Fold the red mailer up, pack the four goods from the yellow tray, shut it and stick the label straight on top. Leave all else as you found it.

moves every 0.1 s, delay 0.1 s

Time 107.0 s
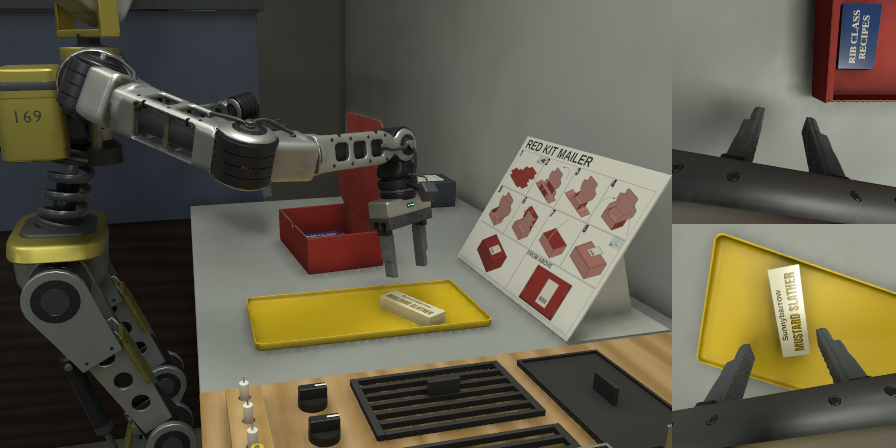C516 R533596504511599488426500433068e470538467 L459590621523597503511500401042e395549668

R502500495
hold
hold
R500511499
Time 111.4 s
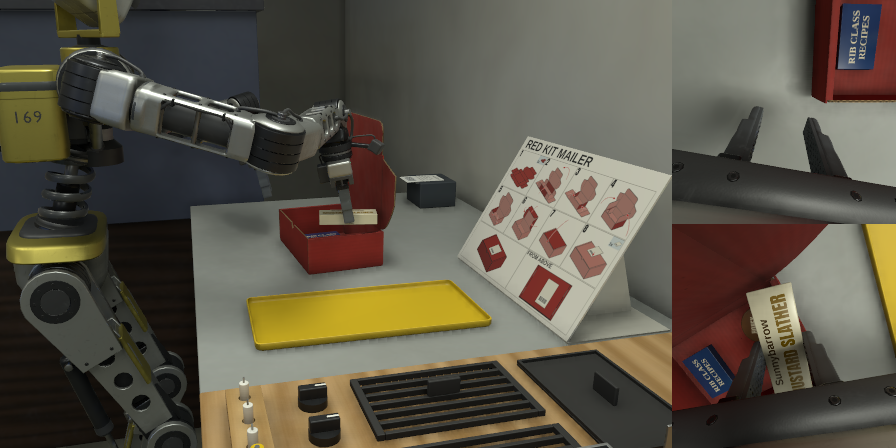C516 R507589567518598501508500400039e478538497 L459590622523597503511500401045e395549668

R482515543501483500500
R489529526501489500500
R497539509
R500537500
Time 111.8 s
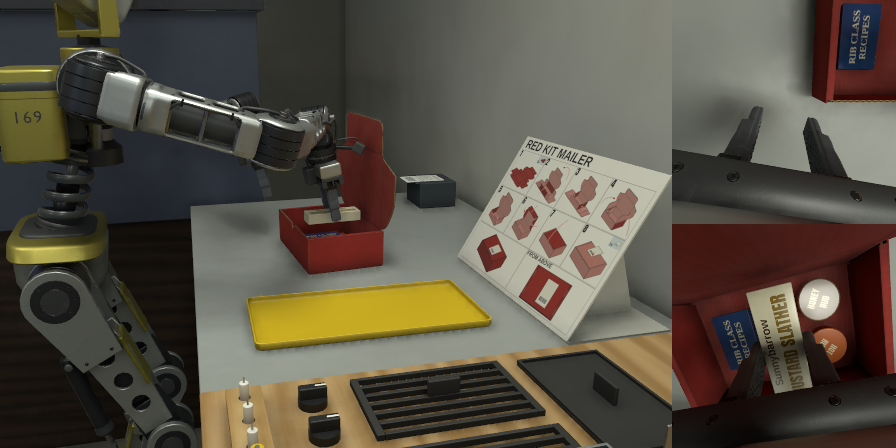C516 R499596585517598505532500405039e476541511 L459590622523597503511500401045e395549668

R500530499
R500523500
R500519500
R500511500
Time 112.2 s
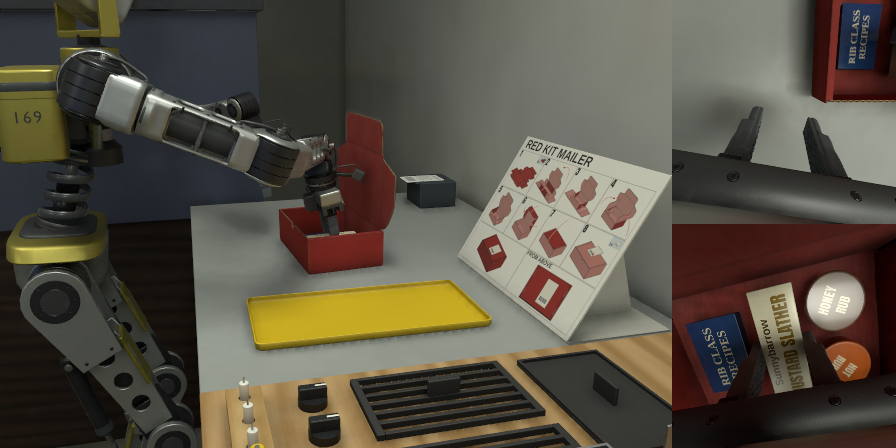C516 R499610586517598506532500405039e473547513 L459590622523597503511500401045e395549668

R500504500500500500511
hold
hold
hold
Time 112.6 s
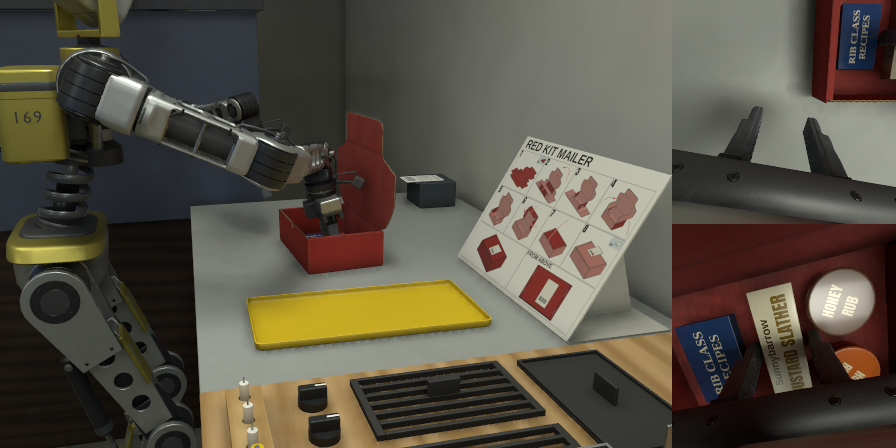C516 R499613586517598506532500405050e473549513 L459590622523597503511500401045e395549668

R500497499 L501498500500501500500
R500487499 L507490503499509499500
R500474500e507486499 L513480506498518497500
R500460501 L519471509497525496500
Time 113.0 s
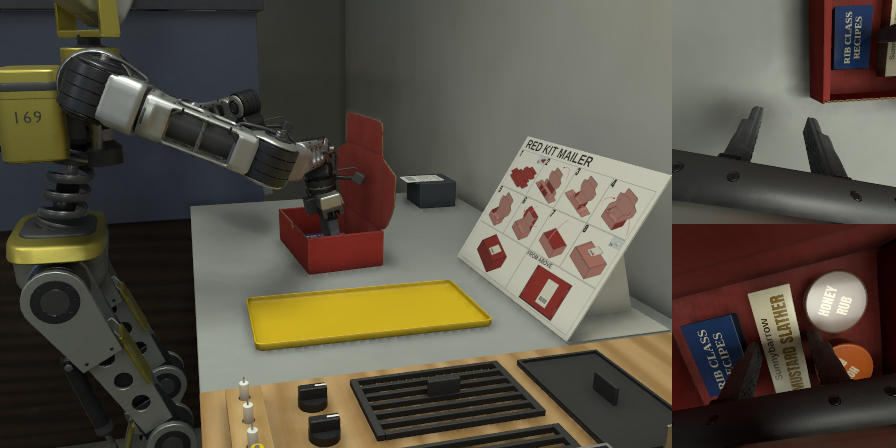C516 R499609585517598506532500405050e473548512 L461587622524597500501499400045e395548669

R500451498500498500500 L522465511497530495500
R503450487501491499500 L524463511496532495500
R507454475503481499500 L524463511496533494500
R511460463505473498500 L525466510497533494500
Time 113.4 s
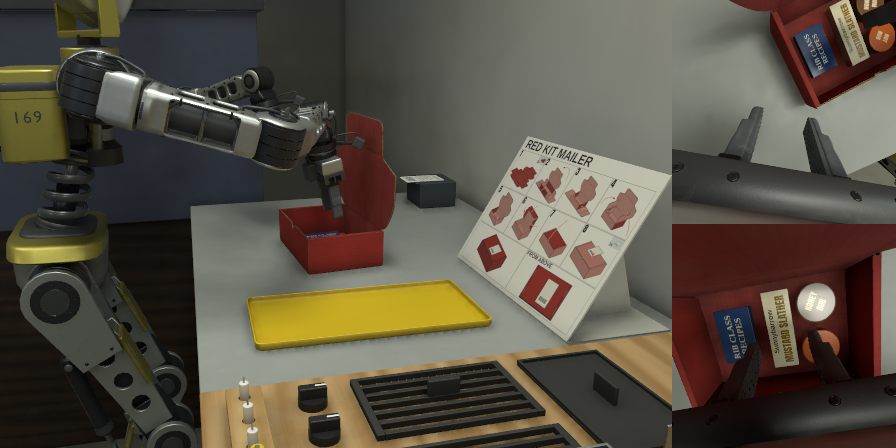C516 R500589582517598509541501409050e477539508 L471572627527595483458496409045e396541672

R512464456506467497496 L527470510497532495500
R512466453506465497500e494484438 L532474510497530495500
R512467453506465497500 L536478511497528495500
R512468457506466497500 L541484511498525495500
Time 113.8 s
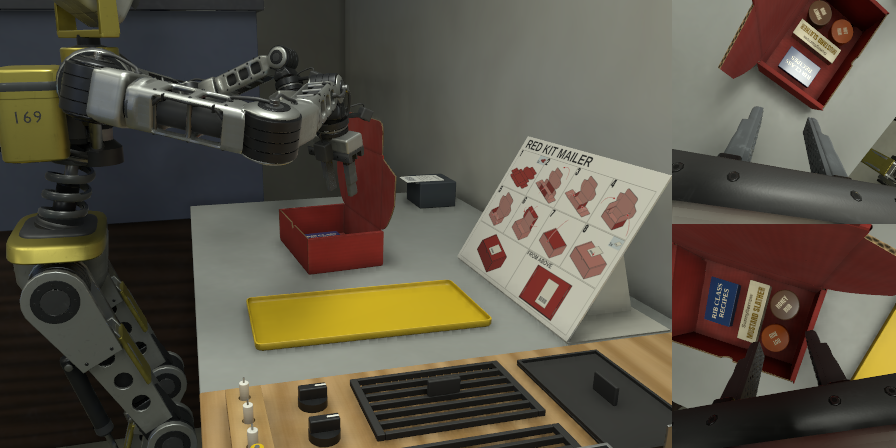C516 R505573563513596525579505439046e478532484 L483559632522591466422496438045e405537669

R512470460506467497500 L544490511498522496500
R518473467506467497500 L538495508499517497500
R525477476506467497497 L529498506500512497500
R533482491505468497500 L516500504500506498500
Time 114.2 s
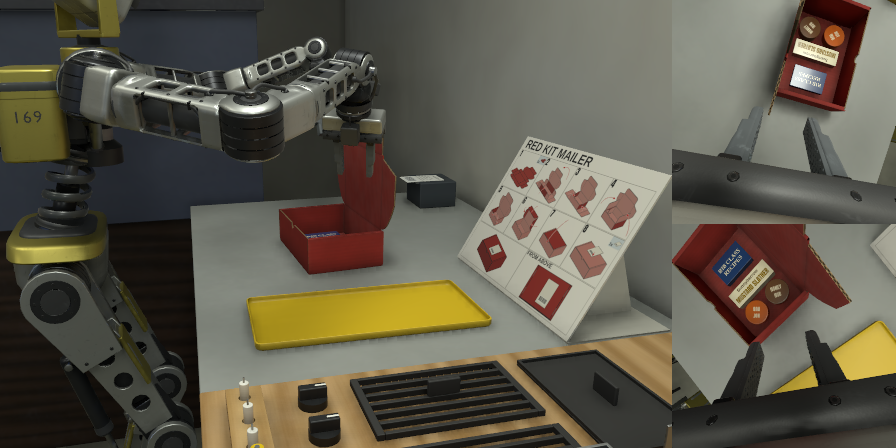C516 R512560547501592538599505485045e473528468 L500555636515589457407499464045e422530659

R539488504505471497500 L506501502501502499500
R538493511504475497500
R532497512503481497500
R522499510502488498500
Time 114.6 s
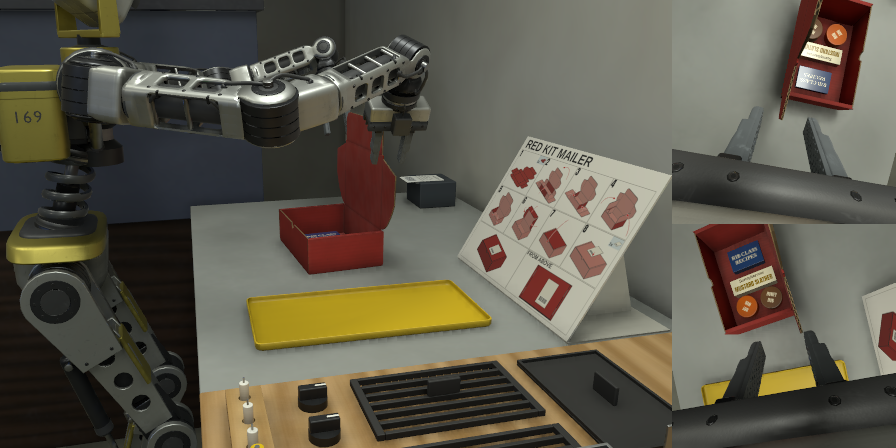C516 R528555549487589543597502525043e478524481 L503555636515589457405500468045e426527655

hold
R502501502
L500500500
hold
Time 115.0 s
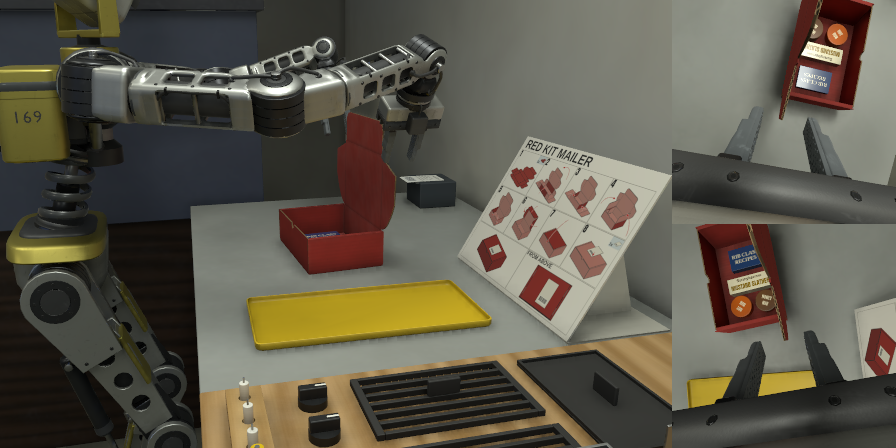C516 R532555551485589543595500532043e480522490 L503555636515589457405500468045e426527656

R500505502 L501505498
R497516507 L502515493
R495525512500500500496 L503525488500500500494
R495528514 L503529487
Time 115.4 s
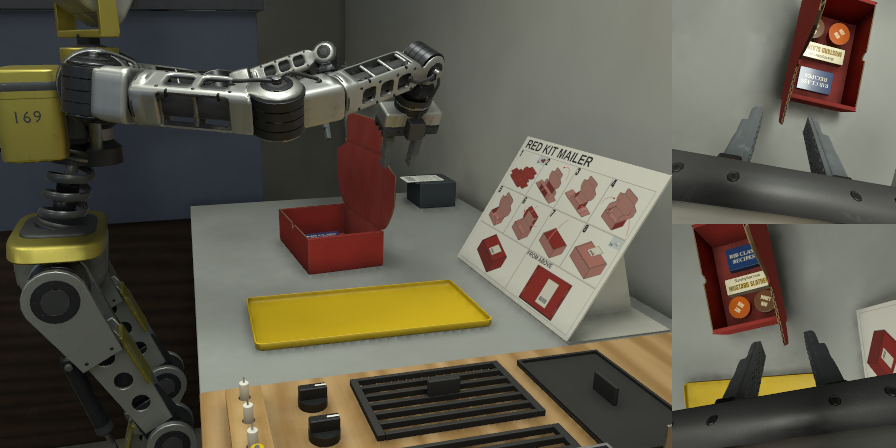C516 R531559553485589543595500532043e480524490 L503559635515589457405500468045e426529655

R495526514e498511502 L503527487
R495523512e499508502 L503523489
R497516508500500500461 L503516492500500500461
R499507503
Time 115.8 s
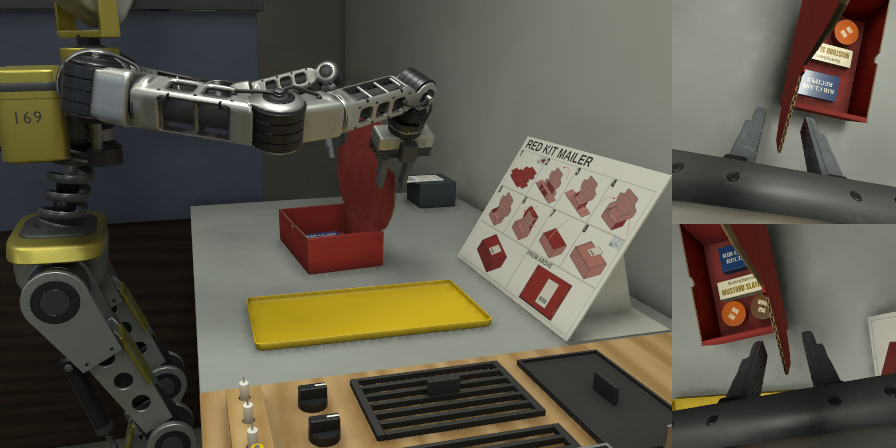C516 R529570558485589543595500532024e480529491 L505570629515589457405500468024e426535653

R500502500 L500501499
L500501500
hold
hold
R499501500500504500500 L499501499500496500500
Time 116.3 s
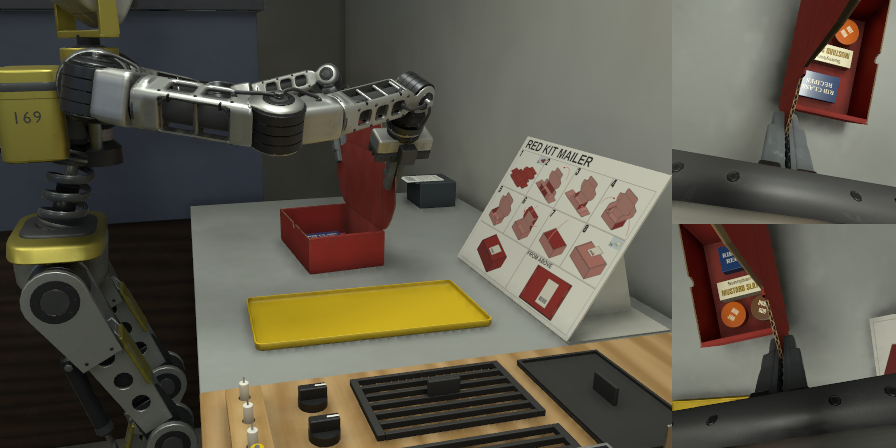C516 R529571559485589543595500532002e479530491 L505571629515589457405500468002e426536653

R495501499500514500500 L496501498500487500500
R492501499500522500500 L493501496500478500500e480509517
R490501499500527500500 L492501495500473500500
R490501500500529501500 L492501494500470501500
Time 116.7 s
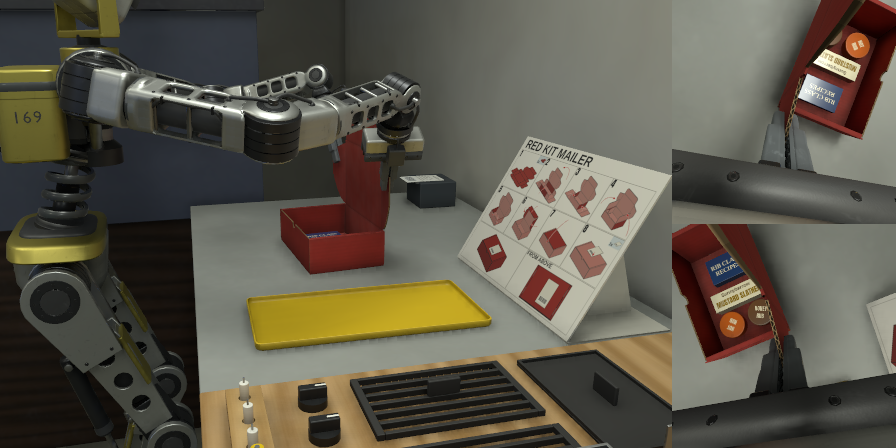C516 R526571558496589545600499509002e478531484 L503571628525589462415501447002e421538657

R491501501500530501500 L493501493499470501500
R491501502500530501500 L494501493500470501500
R491501503500530501500 L495501492500470501500
R492501504500530501500 L496501492500470501500
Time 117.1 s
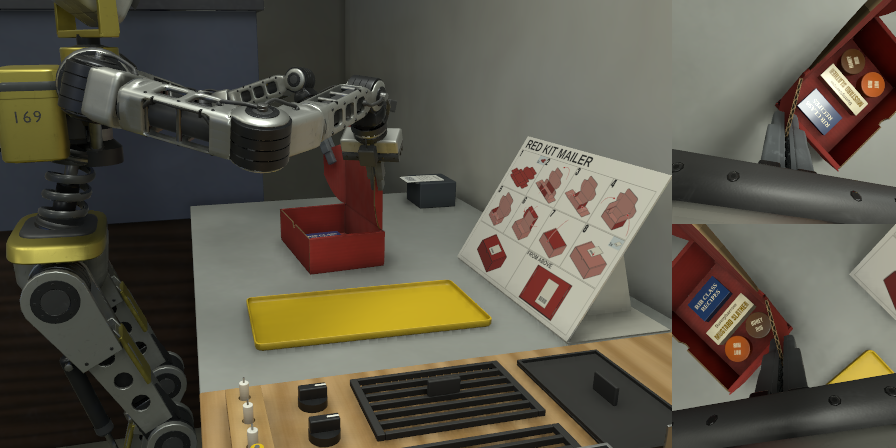C516 R522571558517589543594499465002e475533475 L500571625539589476447501415002e413542662

R493501505500530502500 L497501491500470501500
R493501506500530502500 L498501491500470501500
R494501506499531501500e506497515 L499501491499470501500
R495501507500530501500 L500501491499470501500
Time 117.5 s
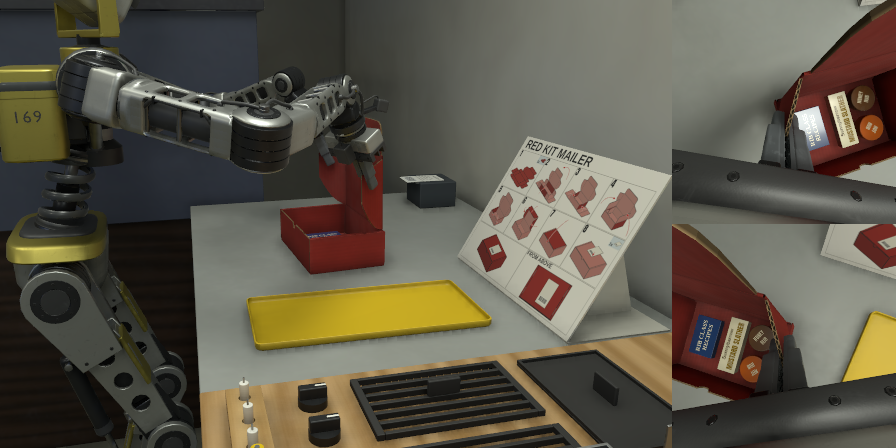C516 R519571561534589532569500428002e475533476 L499571622546589496490500401002e414544660

R496501507500530502500 L501501491500470501500
R495502506501527500500 L500502491500474499500
R493503504502520496500 L496503492501481495500e505505492
R490506500504512491500 L492506494503489490500e495507501
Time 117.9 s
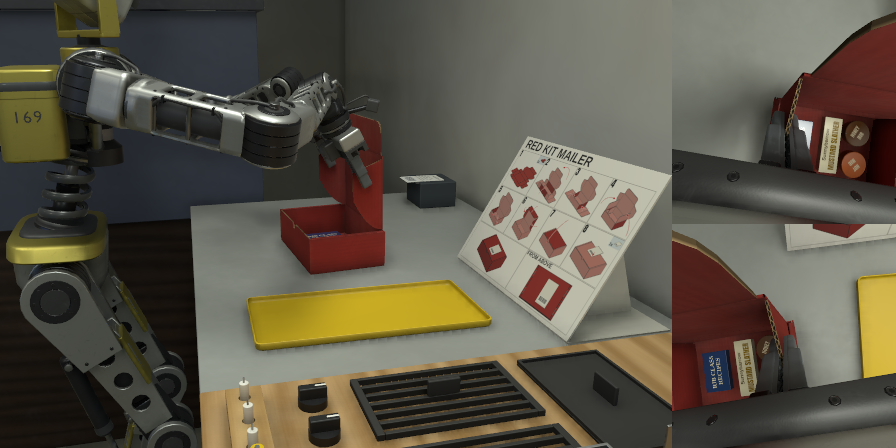C516 R517571563546587516534500406002e477533484 L499571618546588515530500405002e420546654

R488508497505505487500 L489508495504495486500
R486510495505501484500 L486510496505499484500
R486511495505500483500 L486511496506500483500
R486512495505500483500 L487512496506500483500
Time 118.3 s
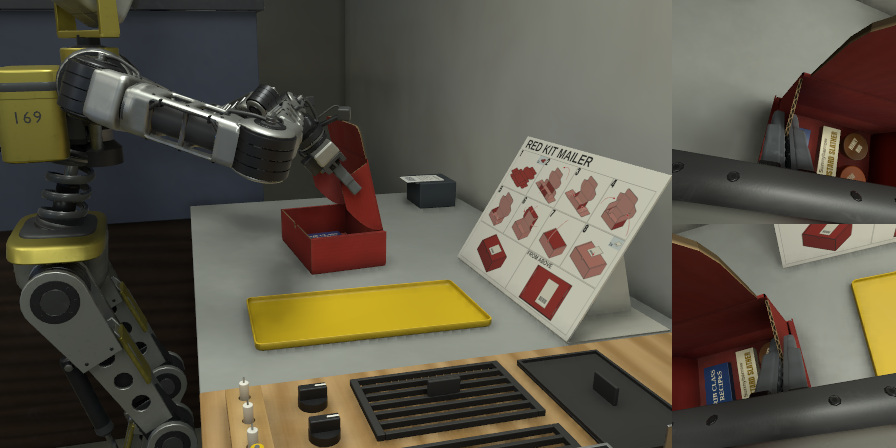C516 R511574562565573519527501404002e475538480 L493574615564573524536499407002e415550656

R487513496505500484500e491514489 L487513497506500483500
R488513496506500483500 L488514497506500483500
R489514496505500484500 L489515497505499483500
R490514497505500484500 L490515497505499484500
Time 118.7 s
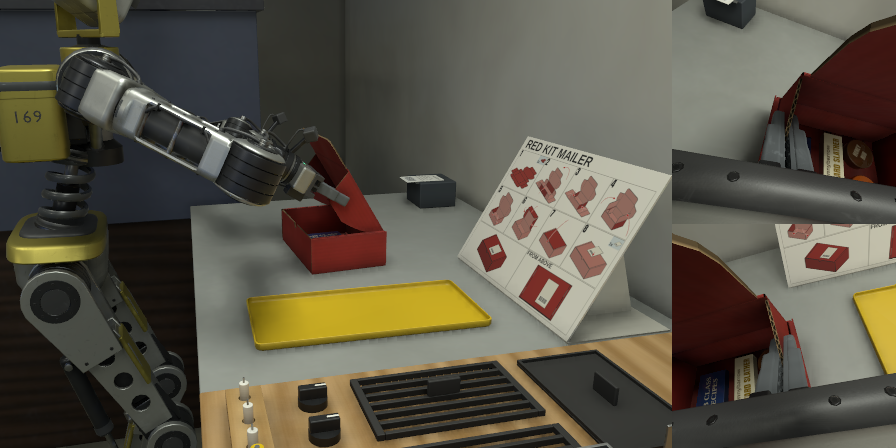C516 R506579560582551525528503404002e471546475 L488579614581551529536497407002e406558658

R492514497505500485500 L491515498505500485500
R494511498504500488500 L493512499504500488500
R497506499 L496507499502500494500e496504499
R499501500
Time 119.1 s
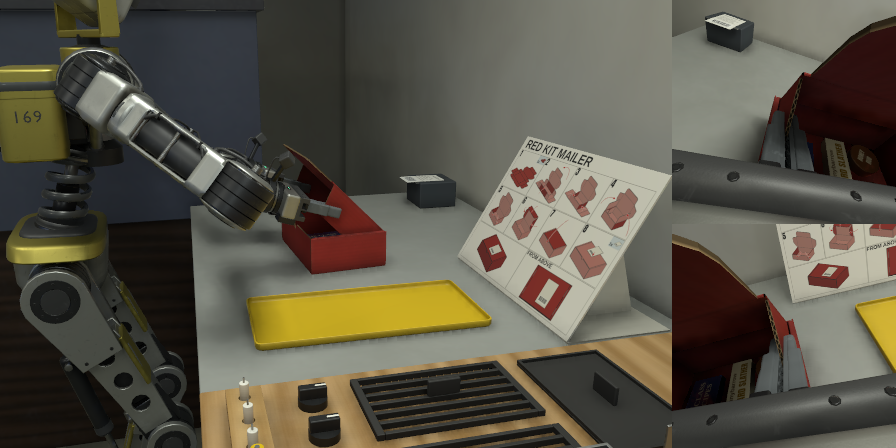C516 R503584559591530529529503404002e466554474 L485584612590530532535496406002e398564656

hold
hold
R500500500500500501520
hold
hold
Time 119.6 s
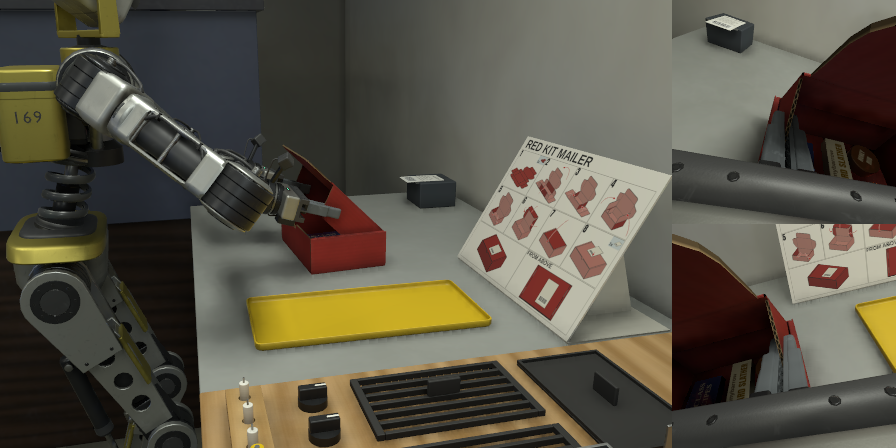C516 R503584559591530529529504404002e466554474 L485584612590530533535496406002e399564657

hold
R495498499e502497500
R484494495e500498498
R478491492502501504504
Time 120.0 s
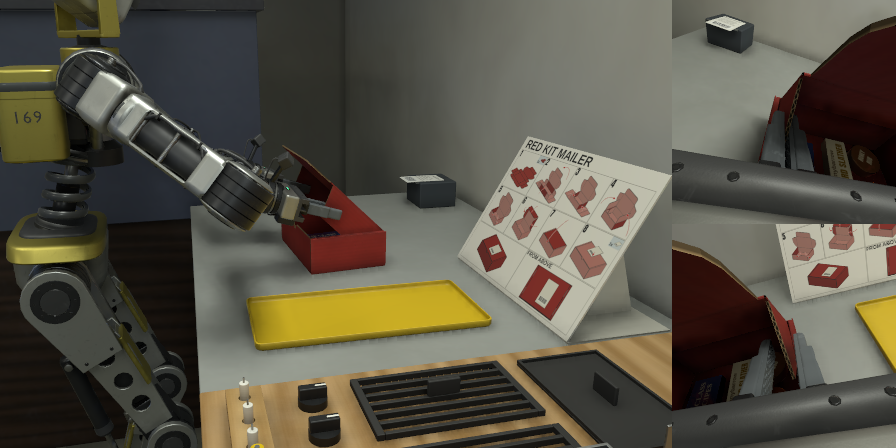C516 R502584559591531529529504404022e466554474 L485584612590530533535496406002e399564657

R481490490505502513500
R489492490509504521505
R496495492512505527500
R500496493513505531506e500481481
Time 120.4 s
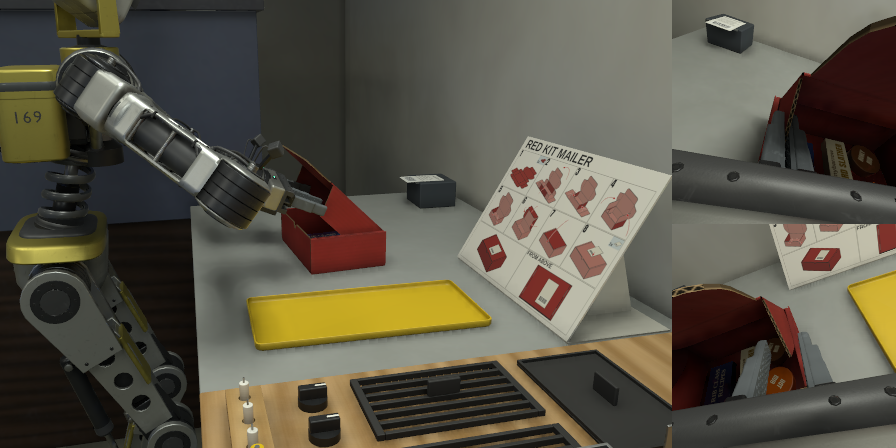C516 R494580555585544529524516404031e465552469 L485584612590530533535496406002e399564657

R500495493514505532500e499478479
R499495493514505532505e497478478
R499494493514505532500e495480479
R499494494514505532506e494482481
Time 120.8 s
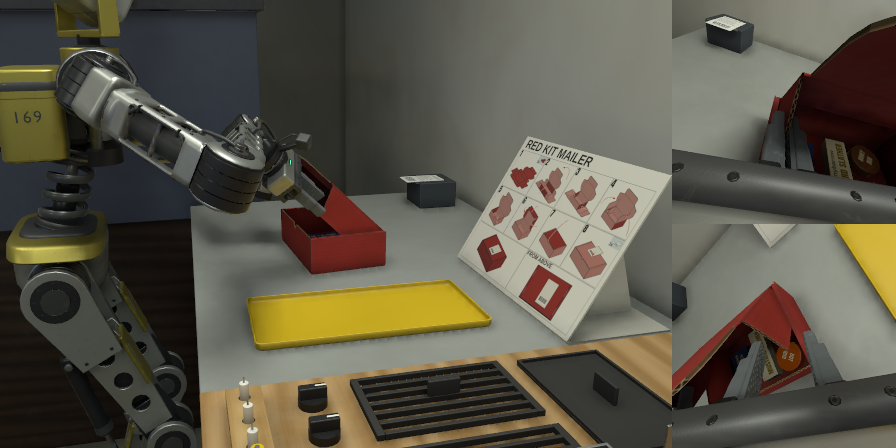C516 R494578552560572535503541409042e464544461 L485584612590530533535496406002e399564657

R499494495514505532500
R499494496514505533505
R499494497514505533500
R499495498515505532506
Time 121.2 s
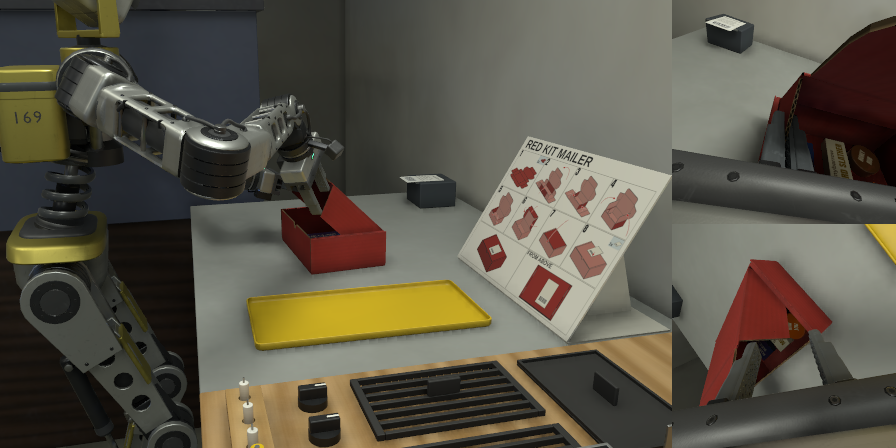C516 R494575550525584548473553420053e462537454 L485584612590530533535496406002e399564657

R499496498515505532500
R501497500517502529508
R506499502523498521500
R511504504529496514509
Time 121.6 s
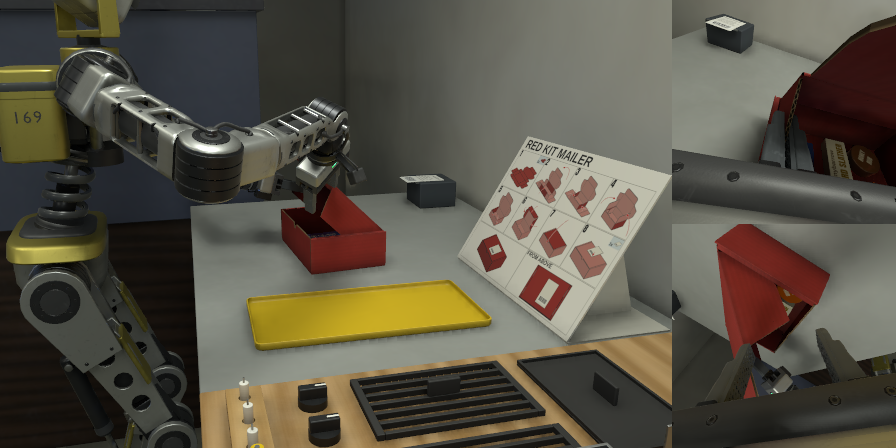C516 R494573549490575566444550435067e460539453 L485584612590530533535496406002e399564657

R514509506532495511500
R515513508533495509509
R515515509533495508500
R512514511530496507503
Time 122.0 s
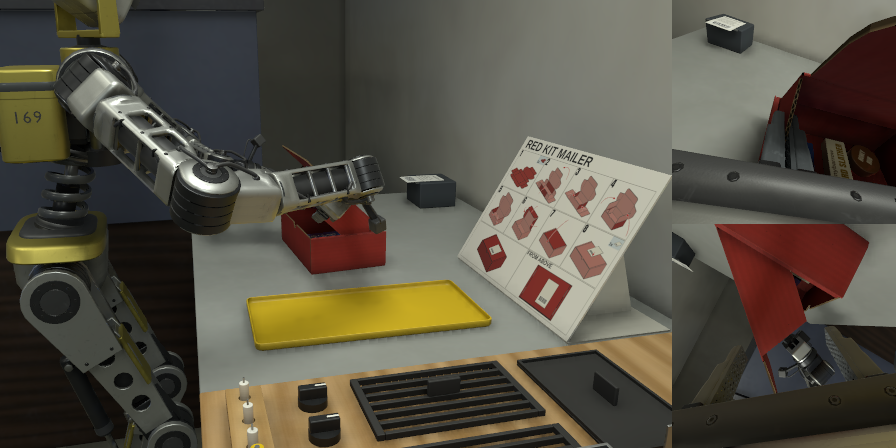C516 R500576551474535590437564457085e457552458 L485584612590530533535496406002e399564657

R506511517521497505500
R500507521512498503500
R496502523
R495500519501500500467
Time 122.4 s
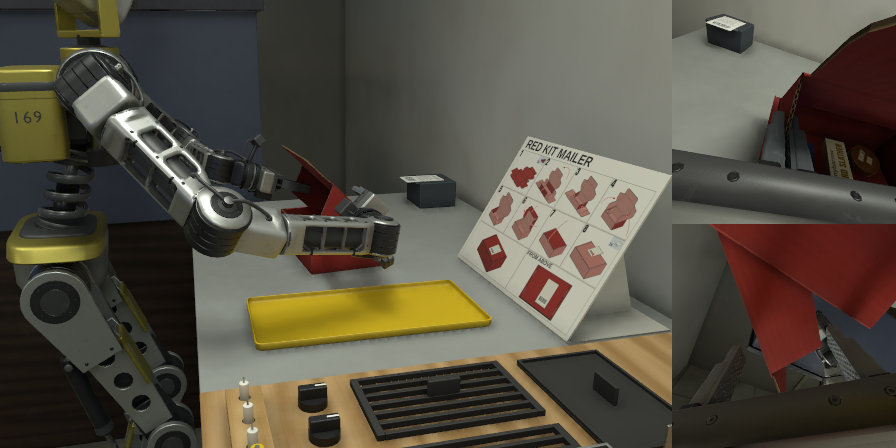C516 R503581558467501595432570476088e458564474 L485584612590530533535497406002e399564657

R497500511
hold
hold
hold
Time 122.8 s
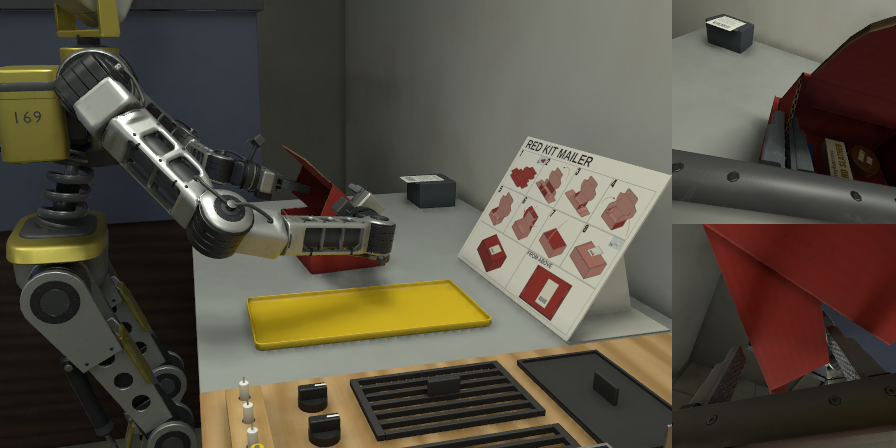C516 R501581563467500595432570477088e458566476 L485584612590530533535496406002e399564657

hold
hold
hold
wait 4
L500500500500500500500
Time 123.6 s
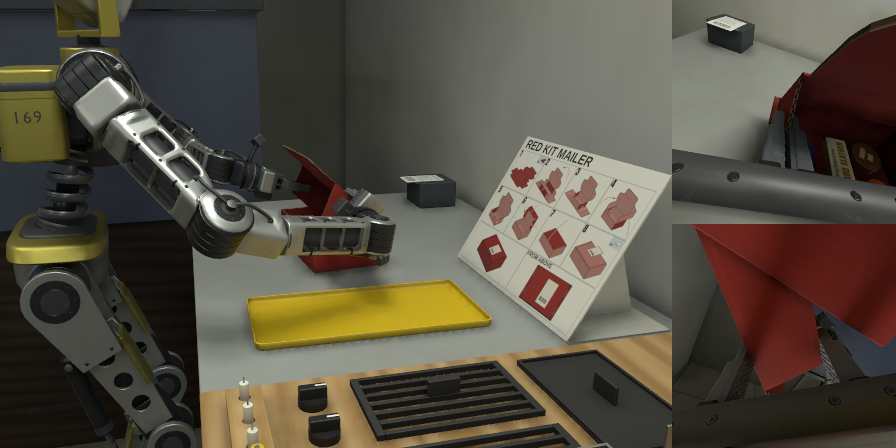C516 R502581563467500595432570477066e458566476 L485584613589530533536497407002e399564657

hold
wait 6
L500500500500500500522
hold
hold
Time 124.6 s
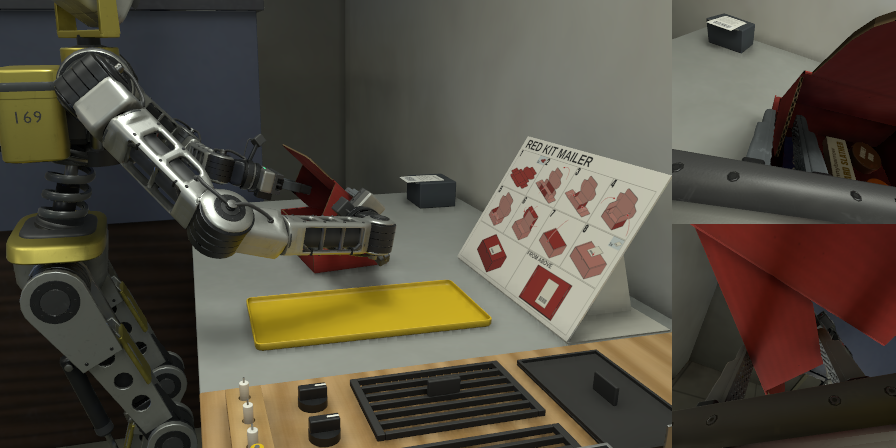C516 R502581563467500595432569477066e458565476 L485584613589530533535497407024e399564657

hold
L499499500
L489496496
L478492493499500501500
L472485497499500504500
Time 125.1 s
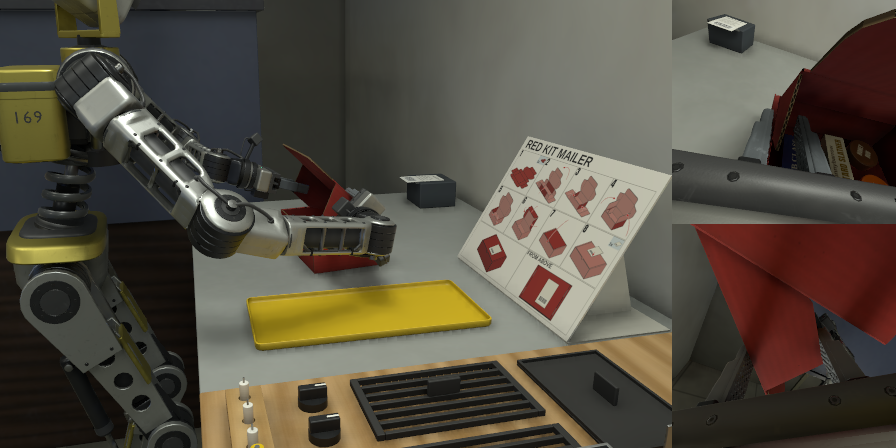C516 R502581563467500594432569477066e458566476 L482583611589531533535497407024e398564657

L474479507499501507500
L487472523499503511500e492471526
L503466534498505516490e495456532
L520461526497508517500e506454525
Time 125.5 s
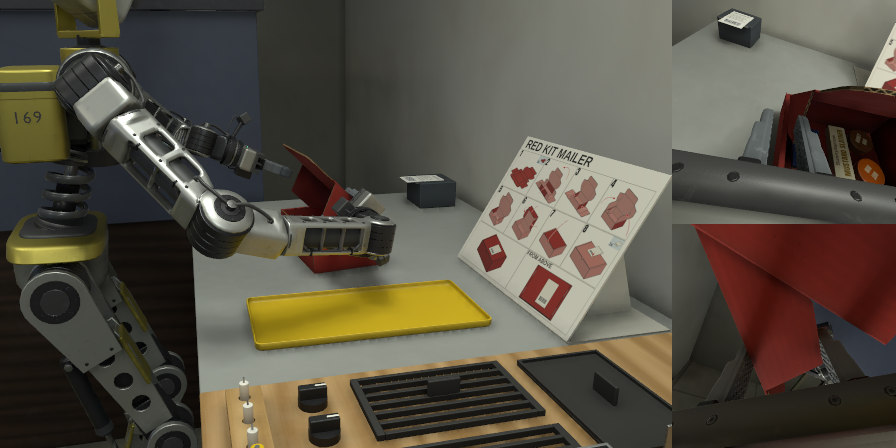C516 R502581563467500595432569477066e458566476 L474573617586543529533499406023e394559663

L531459509496512516495
L531465482497516514500
L523475457499520513500
L514486442500522511500
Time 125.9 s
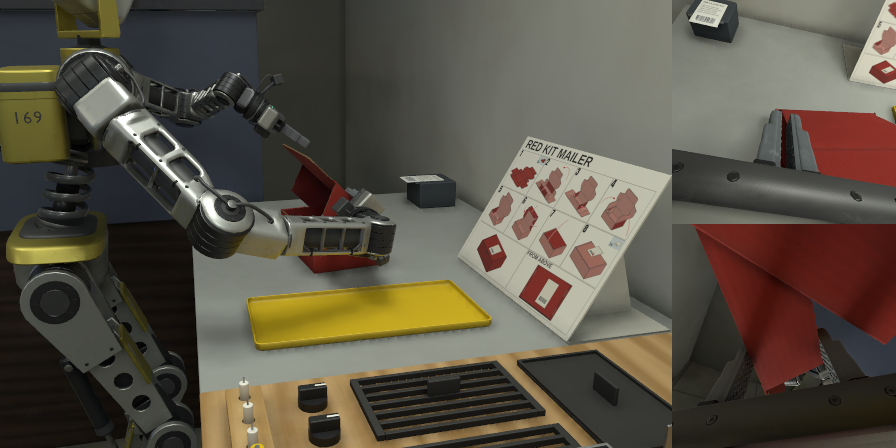C516 R502581563467500594432569477066e458566476 L485557616578562511513501401008e401543669

L509492437500522509492
L505495438500521507500e536492474
L503497444500518506500
L499502458499509501500
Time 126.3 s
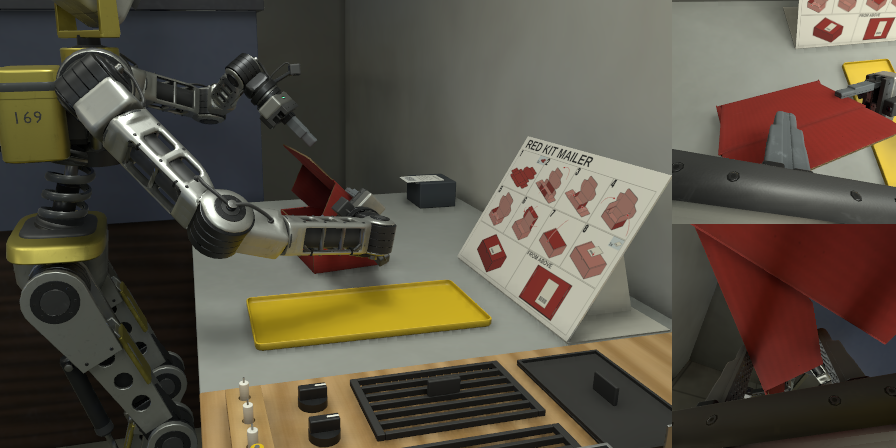C516 R502581563467500594432569477066e458566476 L489554590569572488481501402000e419539659

L494508472498500495500
L488514481498495492500
L485519484498493492500
L487523486498495494500
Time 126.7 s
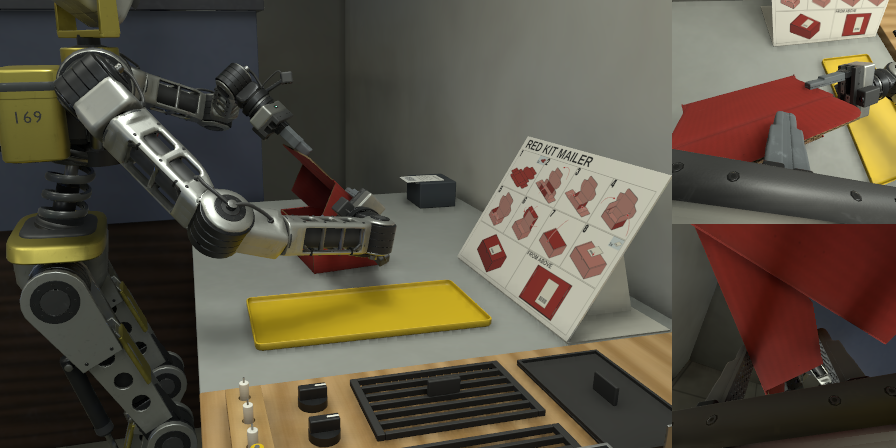C516 R501581563467500594432570477066e458566476 L486558578573567487481501402000e424543651

L491528486499499498500
L498533488
L505535491e496513494
L513533499e496509498
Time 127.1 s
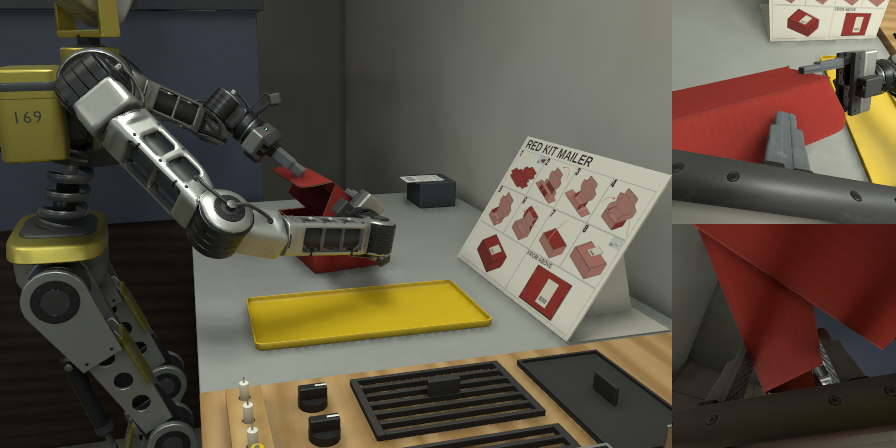C516 R502582563467501595433571477066e458566476 L484569573576563488484500401000e423551647

L519529503e496506500
L522522506
L522516508
L522509509
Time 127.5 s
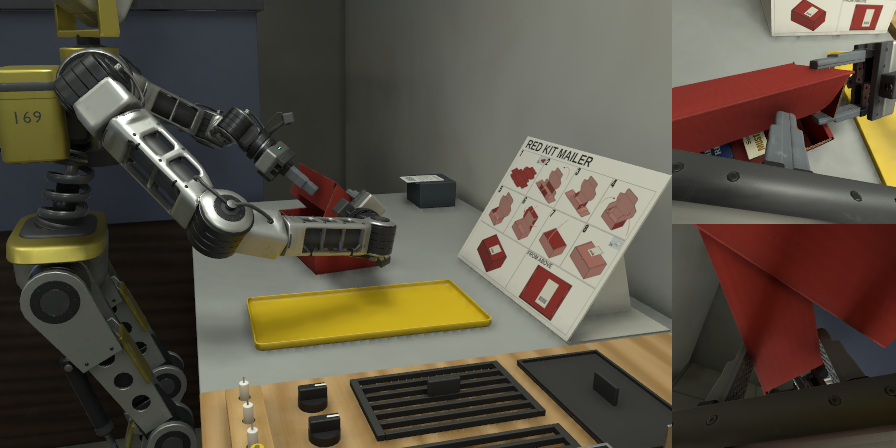C516 R502582563469501595432569477066e458566476 L491578574576563488484500401000e422553647

L520503508
L514501506
hold
hold
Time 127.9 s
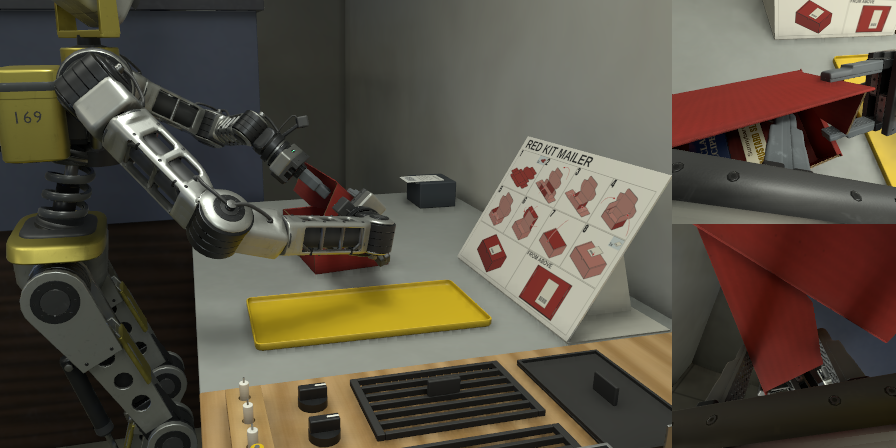C516 R502581563469501595431569477066e458565476 L497579576576564487483500401000e423552647

L502500503
L494500500
L484500497
L481497495
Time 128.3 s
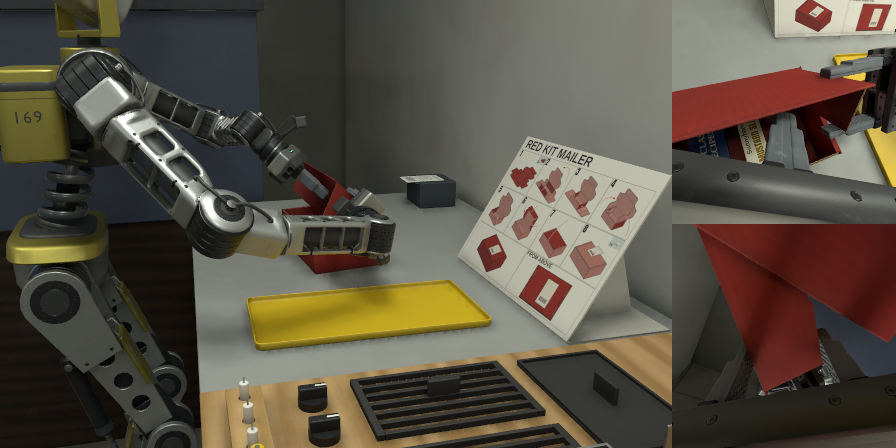C516 R502581563468500595432569477066e458565476 L495579575575564487484500401000e422553647

R499501500500499500510 L483493495
R498502499499498499506 L489494497
R497502498498497499510 L496497500
R498504496495494497500 L499500501
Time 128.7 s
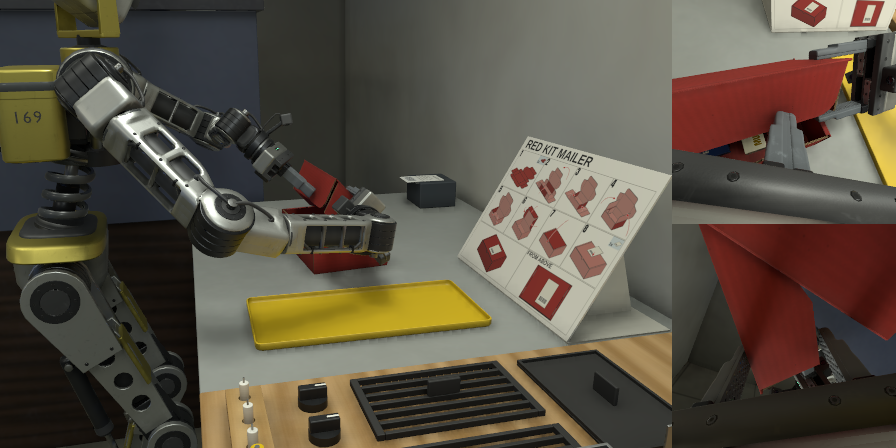C516 R501581563467501594433570475074e458565476 L489577573576564488484500401000e421554647

R499504495493491496500 L499502500
R499505495493491495500 L498504500e501498501
R499505496494493495500 L498504500e500499501
R499504496494494496500 L499503500
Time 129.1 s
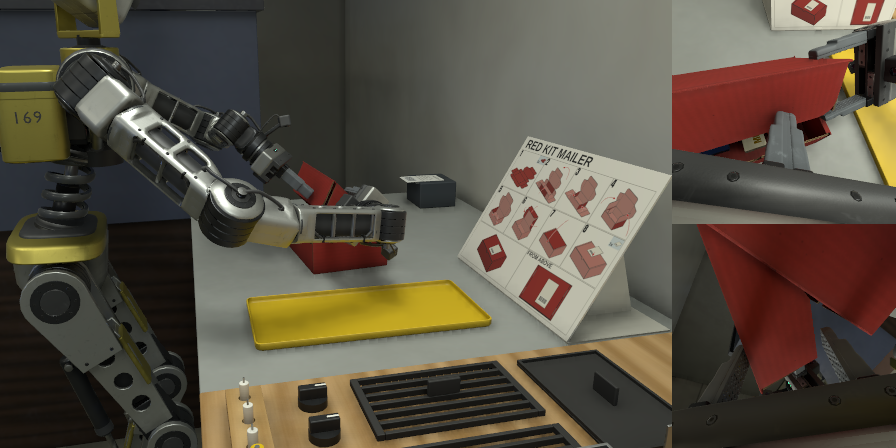C516 R501582561457512589441571462077e462562478 L488578573576564488484500401000e421554647

R499504496494495496500
R500504497495495496500 L499503500
R499505497495494495500 L498505499
R500505497494494495500 L498504499
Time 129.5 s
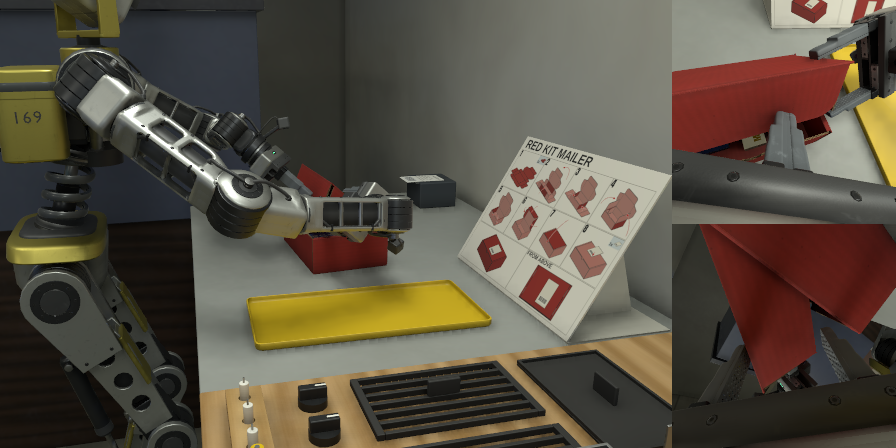C516 R501583560451521585448571453076e465559480 L487580573576564488484500401000e421555647

R500504497494495495500 L499502500
R500505497495495494500 L498505500
R499506497495495493500 L497508499
R499505497496496494500 L498506499
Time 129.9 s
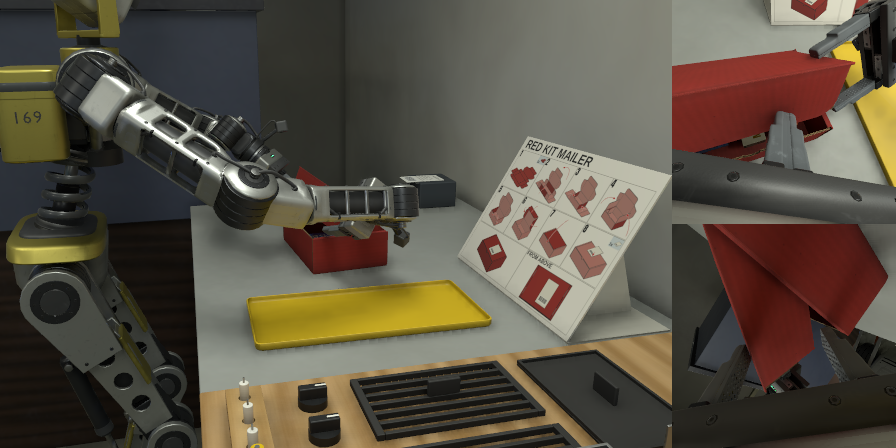C516 R501584559446531579459572444076e468556481 L486582573576564488484500401000e420556647

R500505497496496494500 L499503500
R499507497496495491500 L498506499
R498511496496495488500 L497510499
R497513497498497488500 L496512499
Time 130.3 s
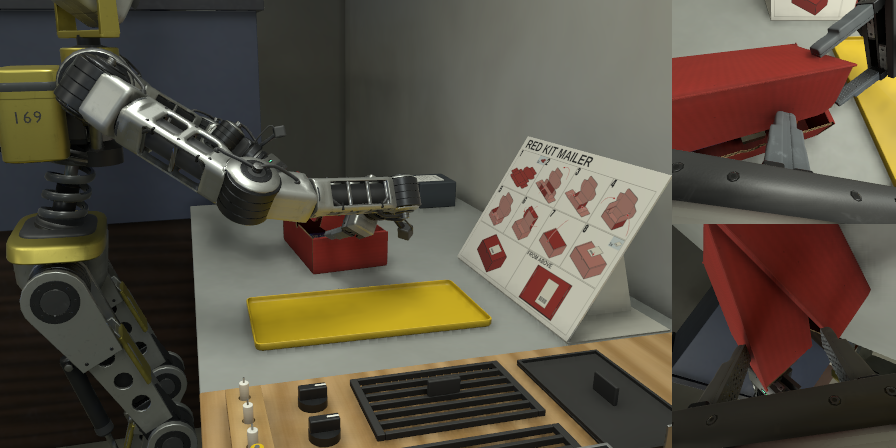C516 R501586558446541573471573438077e469554482 L485584572576564488484500401000e419557647

R497513498501499489500 L496513499
R498513499502500489500 L497512499
R498512499502500490500 L497510499
R498511499502500492500 L497508499
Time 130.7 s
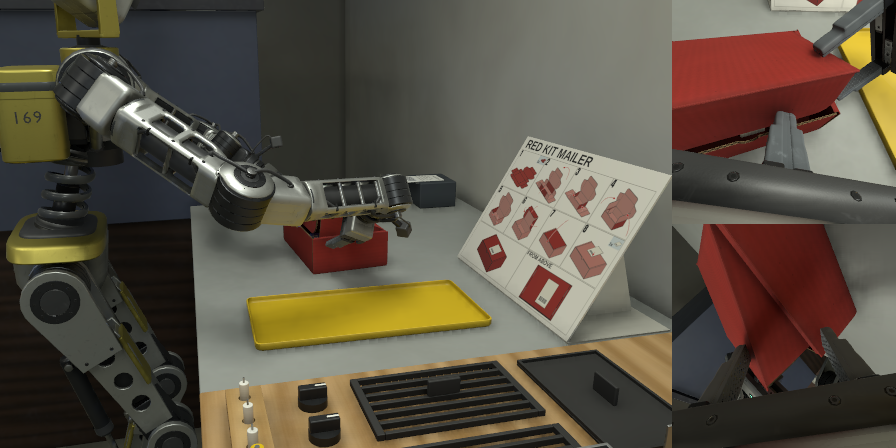C516 R500591557452548573485578439077e467555478 L483589572576564488484500401000e417560646

R499510499502500493500 L497507499
L498504499
hold
R500502500
